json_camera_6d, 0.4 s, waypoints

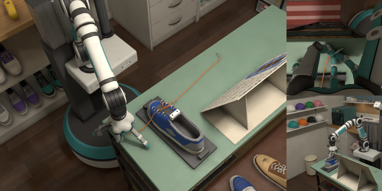R -79 156 1265, 8 58 81, 29 -79 53, 3, tips 0 -9 134, 113 -36 129, 7 8 134, -6 7 135, -113 -36 129. Base. Camera 1114, -8 -58 -81
{"arm": {"position": [-0.079, 0.156, 1.265], "rotation": [-0.954, -0.191, 0.230, 0.288, -0.795, 0.534], "gripper": 0.003, "thumb": [0.000, -0.009, 0.134], "index": [0.113, -0.036, 0.129], "middle": [0.007, 0.008, 0.134], "ring": [-0.006, 0.007, 0.135], "little": [-0.113, -0.036, 0.129]}, "base": [0.000, 0.000, 0.000]}

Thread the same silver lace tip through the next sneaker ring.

{"arm": {"position": [-0.079, 0.157, 1.267], "rotation": [-0.951, -0.196, 0.239, 0.298, -0.791, 0.534], "gripper": 0.000, "thumb": [0.000, -0.003, 0.130], "index": [0.105, -0.034, 0.135], "middle": [0.003, 0.003, 0.131], "ring": [-0.003, 0.003, 0.130], "little": [-0.105, -0.034, 0.136]}, "base": [0.000, 0.000, 0.000]}
